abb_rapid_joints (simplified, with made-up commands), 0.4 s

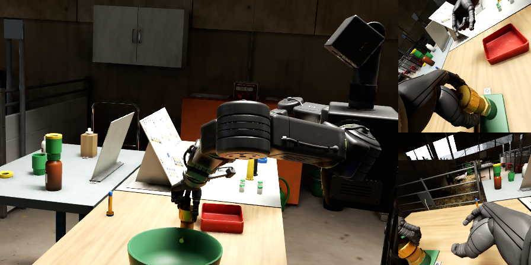R joints 91 58 -110 128 20 -28 136, 480 -53 962, 4 82 -58, 100 -5 0, 27, tips 12 12 104, 12 66 105, 5 36 62, -8 33 56, -18 33 50. L joints 113 53 -128 125 70 -34 34, 451 130 913, -1 1 -100, -68 73 2, 52, tips 13 -7 105, 20 -72 105, 5 -72 105, -9 -34 55, -18 -33 50. Torso joints 682. Base. Camera 121 1199 1339, 28 -94 -18, -95 -29 6
T_ROB_R: MoveAbsJ [91.0,57.7,-109.6,127.7,19.6,-27.8,136.0], v10, fine, tool0;
T_ROB_R: g_MoveTo 26.5;
T_ROB_R: Set_thumb [12.4,12.2,104.3];
T_ROB_R: Set_index [12.4,66.2,105.3];
T_ROB_R: Set_middle [5.2,36.5,62.2];
T_ROB_R: Set_ring [-8.4,33.5,55.7];
T_ROB_R: Set_little [-18.2,32.7,50.4];
T_ROB_L: MoveAbsJ [113.3,53.4,-127.8,125.2,69.6,-34.4,33.8], v10, fine, tool0;
T_ROB_L: g_MoveTo 52.4;
T_ROB_L: Set_thumb [12.6,-6.7,104.6];
T_ROB_L: Set_index [20.2,-71.7,105.5];
T_ROB_L: Set_middle [5.4,-71.7,105.0];
T_ROB_L: Set_ring [-8.7,-33.6,55.4];
T_ROB_L: Set_little [-18.3,-32.7,50.3];
Set_torso [682.2];
Set_base [0.0,0.0,0.0];

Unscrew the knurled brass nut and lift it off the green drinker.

T_ROB_R: MoveAbsJ [91.0,57.7,-109.6,127.7,19.5,-27.8,136.1], v10, fine, tool0;
T_ROB_R: g_MoveTo 26.8;
T_ROB_R: Set_thumb [12.2,11.9,104.3];
T_ROB_R: Set_index [12.3,66.4,105.4];
T_ROB_R: Set_middle [5.9,36.5,62.4];
T_ROB_R: Set_ring [-8.4,33.5,55.8];
T_ROB_R: Set_little [-17.8,32.0,49.9];
T_ROB_L: MoveAbsJ [98.1,52.3,-109.8,106.9,120.9,-49.6,-53.7], v200, fine, tool0;
T_ROB_L: g_MoveTo 52.5;
T_ROB_L: Set_thumb [13.1,-6.4,104.6];
T_ROB_L: Set_index [20.2,-71.5,105.5];
T_ROB_L: Set_middle [5.4,-71.5,105.0];
T_ROB_L: Set_ring [-8.8,-33.6,55.3];
T_ROB_L: Set_little [-18.1,-32.6,50.4];
Set_base [0.0,-0.1,0.0];
